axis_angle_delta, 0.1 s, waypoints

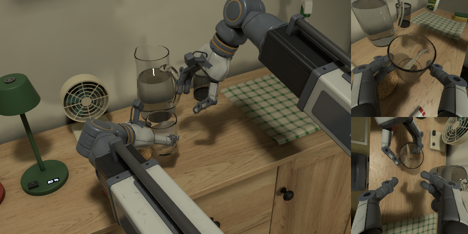R 621 -22 184, 27 40 -87, 94 9 33, 47, tips 0 -33 146, 12 31 147, -12 31 147. L 641 63 93, 49 -69 -54, -82 -58 1, 67, tips 0 45 145, 12 -41 146, -12 -38 146. Camera -73 294 675, 76 -30 -58, -41 -91 -6

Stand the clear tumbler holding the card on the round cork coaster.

right position: -1.1 -5.5 1.3; rotation: -0.39 -0.56 0.73 12.7; gripper: 6.0; thumb: 0.0 -0.7 0.0; index: 0.0 0.7 0.0; middle: 0.0 0.7 0.0
left position: 2.8 4.3 -0.4; rotation: -0.71 -0.28 -0.64 1.1; gripper: 5.2; thumb: 0.0 -1.8 -0.2; index: 0.0 1.7 -0.2; middle: 0.0 1.2 -0.1
